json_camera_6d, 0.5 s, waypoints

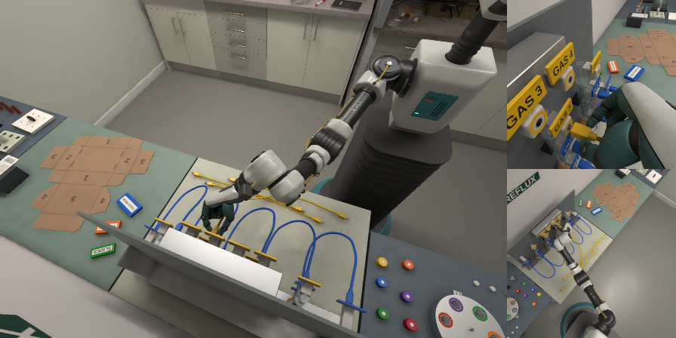R -100 161 608, -15 93 33, -95 -23 21, 7, tips 14 33 123, 15 65 125, 7 45 63, -10 43 56, -22 42 51. Base. Camera 1679, -4 -57 -82
{"arm": {"position": [-0.100, 0.161, 0.608], "rotation": [-0.267, 0.279, -0.922, -0.952, -0.226, 0.207], "gripper": 0.007, "thumb": [0.014, 0.033, 0.123], "index": [0.015, 0.065, 0.125], "middle": [0.007, 0.045, 0.063], "ring": [-0.010, 0.043, 0.056], "little": [-0.022, 0.042, 0.051]}, "base": [0.000, 0.000, 0.000]}

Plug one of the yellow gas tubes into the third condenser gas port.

{"arm": {"position": [-0.096, 0.151, 0.619], "rotation": [-0.154, 0.229, -0.961, -0.985, -0.117, 0.130], "gripper": 0.005, "thumb": [0.015, 0.034, 0.125], "index": [0.015, 0.061, 0.125], "middle": [0.006, 0.044, 0.075], "ring": [-0.010, 0.040, 0.067], "little": [-0.021, 0.039, 0.060]}, "base": [0.000, 0.000, 0.000]}
